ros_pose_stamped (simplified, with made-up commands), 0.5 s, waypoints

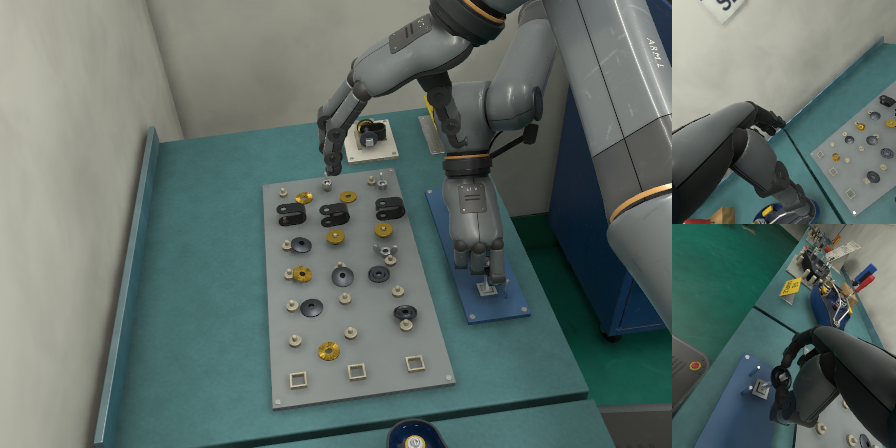R 379 -32 56, -3 -2 -100, 2 100 -2, 15, tips 17 24 108, 26 67 108, 6 45 65, -13 42 58. L 498 92 368, 0 0 -100, -100 0 0, 96, tips 17 13 122, 29 -106 123, 6 -107 125, -18 -107 121. Camera 516 642 753, 7 -75 -66, -100 -1 -8
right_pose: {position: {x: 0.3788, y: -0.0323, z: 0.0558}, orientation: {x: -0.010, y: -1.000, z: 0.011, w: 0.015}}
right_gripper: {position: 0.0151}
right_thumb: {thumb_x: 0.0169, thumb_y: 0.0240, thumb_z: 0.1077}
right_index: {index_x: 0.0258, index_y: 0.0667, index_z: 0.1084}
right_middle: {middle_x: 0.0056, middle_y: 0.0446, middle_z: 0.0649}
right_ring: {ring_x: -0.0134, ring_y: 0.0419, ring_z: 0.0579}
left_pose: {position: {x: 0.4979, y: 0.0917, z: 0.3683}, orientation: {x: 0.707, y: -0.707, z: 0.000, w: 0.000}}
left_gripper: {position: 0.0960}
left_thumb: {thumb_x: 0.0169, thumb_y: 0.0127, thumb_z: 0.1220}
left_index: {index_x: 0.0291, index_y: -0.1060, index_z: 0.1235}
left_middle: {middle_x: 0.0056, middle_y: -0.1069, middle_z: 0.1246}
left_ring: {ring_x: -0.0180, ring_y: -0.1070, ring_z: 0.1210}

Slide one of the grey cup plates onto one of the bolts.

right_pose: {position: {x: 0.3752, y: -0.0336, z: 0.0165}, orientation: {x: -0.010, y: -1.000, z: 0.008, w: -0.004}}
right_gripper: {position: 0.0000}
right_thumb: {thumb_x: 0.0188, thumb_y: 0.0270, thumb_z: 0.1061}
right_index: {index_x: 0.0258, index_y: 0.0618, index_z: 0.1071}
right_middle: {middle_x: 0.0056, middle_y: 0.0447, middle_z: 0.0649}
right_ring: {ring_x: -0.0133, ring_y: 0.0419, ring_z: 0.0578}
left_pose: {position: {x: 0.4970, y: 0.0917, z: 0.3685}, orientation: {x: 0.707, y: -0.707, z: 0.000, w: 0.000}}
